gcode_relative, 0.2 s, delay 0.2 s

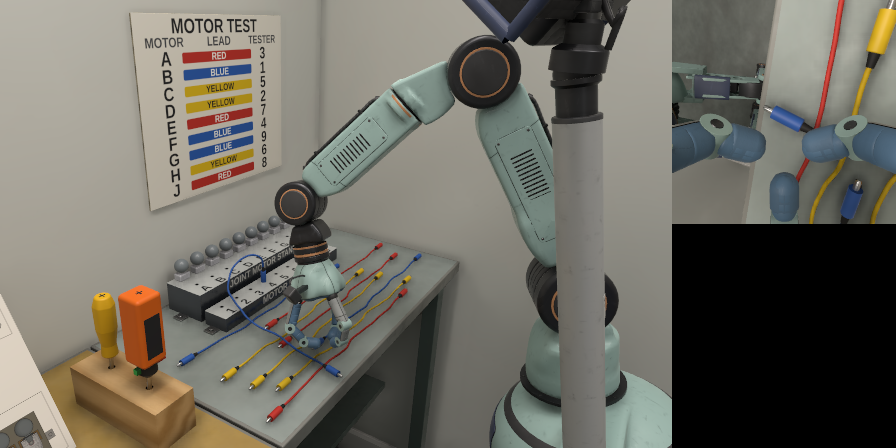R 300 193 53, -32 12 -94, 88 -33 -34, 25, tips 0 -21 132, 17 10 133, -17 10 132. Base. Camera -106 853 587, 48 -79 -37, -85 -53 3

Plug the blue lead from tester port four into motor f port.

G91 G1 X-2.4 Y0.2 Z-7.1 A-0.1 B0.0 C1.5 S24.5
